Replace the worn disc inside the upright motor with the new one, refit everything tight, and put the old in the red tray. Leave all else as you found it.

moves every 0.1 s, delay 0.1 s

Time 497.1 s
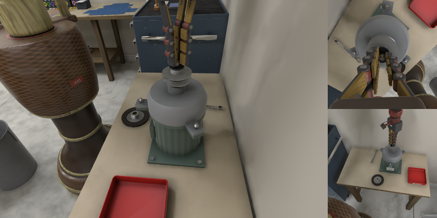C541 R503544346499600500411499454012e426423395

R500499499499558499500
R500499499499558499500
R500499499499558499500
R500499499500558499500
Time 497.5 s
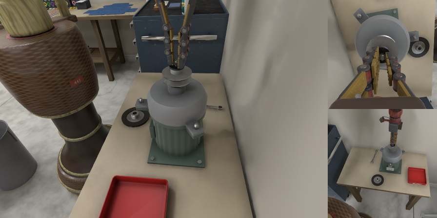C541 R503544346499600500406499535012e426423395

R500499499500558499500
R499499499500559499500
R499499499499559499500
R499499499499558499500
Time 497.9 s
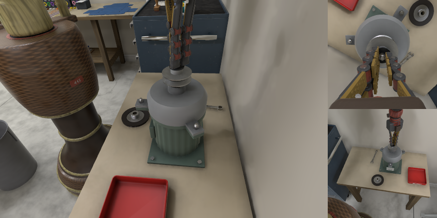C541 R503544346499600501464499593012e426423395

R499499499500554499500
R499499499500535499500
hold
hold
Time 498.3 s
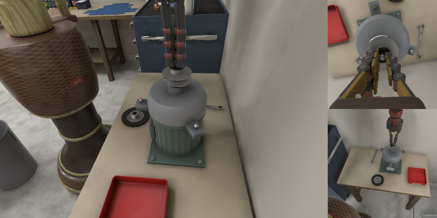C541 R503544346500600500533500594012e426423395

hold
R499498500500500500500
hold
hold
hold
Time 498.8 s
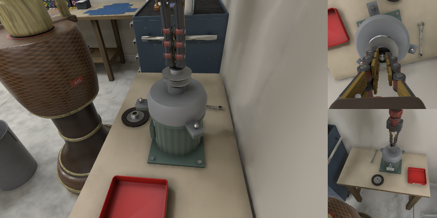C541 R503544346500600500535500594012e426423395

R498498500500500500510
R498498500500500500508
hold
hold
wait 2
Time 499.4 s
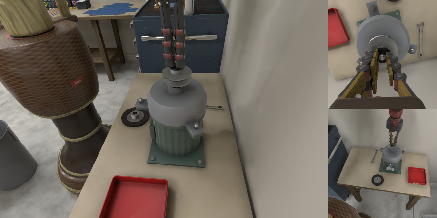C541 R503544346499600500535500594017e425423395

R499499500500491499500
R499499499500469499500
R499499499499449500500
R499499499499441500500
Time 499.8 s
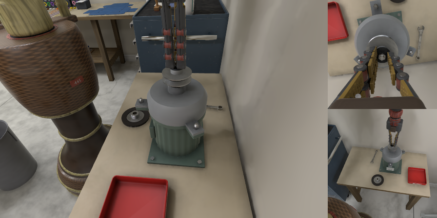C541 R503544346500600500517500599020e425423395

R499499500500440500500
R498498500500439500500
R498498500500439500500
R498498500500440500500
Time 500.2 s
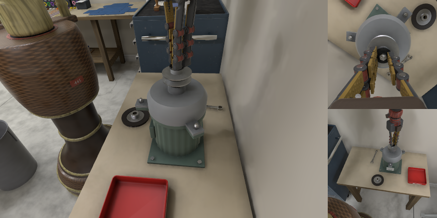C541 R503545345500600500436500577020e425423395

R498499500500440500500
R498498500500439500500
R498498500500439500500
R499498500499440500500
